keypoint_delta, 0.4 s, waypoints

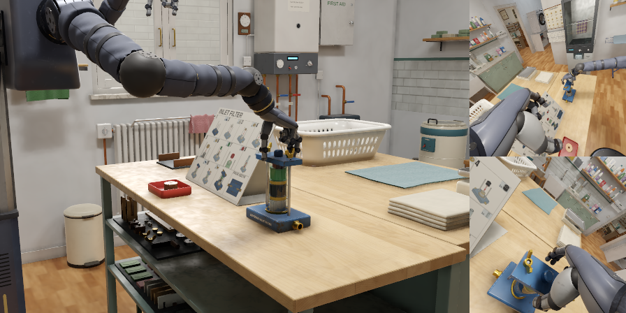R 116 243 1319, 0 100 0, 87 0 50, 74, tips 14 2 125, 24 91 126, 6 91 126, -10 42 59, -22 41 54. L -230 -156 1638, -8 94 -34, -97 0 23, 47, tips 15 -4 125, 15 -89 126, 6 -43 74, -10 -40 66, -21 -39 59. Camera 436, 0 19 98, 100 0 0

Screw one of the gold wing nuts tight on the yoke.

R500451500497500498505500503t501499500i500501500m500502500r500499506l502499506 L500500500495500501504500499t500500500i500501500m500500500r500499500l500499500
